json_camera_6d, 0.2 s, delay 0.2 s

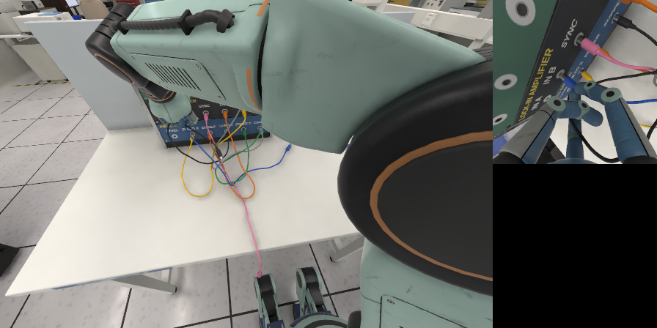R -182 -130 478, -8 12 99, 12 99 -11, 13, tips 0 29 108, 7 4 145, -6 4 145. Base. Head -9 49. Camera 1276, 0 -66 -75
{"arm": {"position": [-0.182, -0.130, 0.478], "rotation": [0.989, -0.113, 0.097, 0.123, 0.986, -0.110], "gripper": 0.013, "thumb": [0.000, 0.029, 0.108], "index": [0.007, 0.004, 0.145], "middle": [-0.006, 0.004, 0.145]}, "base": [0.000, 0.000, 0.000], "head": [-0.150, 0.851]}

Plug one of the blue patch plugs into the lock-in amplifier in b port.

{"arm": {"position": [-0.183, -0.141, 0.484], "rotation": [0.989, -0.113, 0.098, 0.123, 0.987, -0.105], "gripper": 0.017, "thumb": [0.000, 0.029, 0.109], "index": [-0.006, -0.001, 0.137], "middle": [0.006, -0.002, 0.137]}, "base": [0.000, 0.000, 0.000], "head": [-0.153, 0.851]}
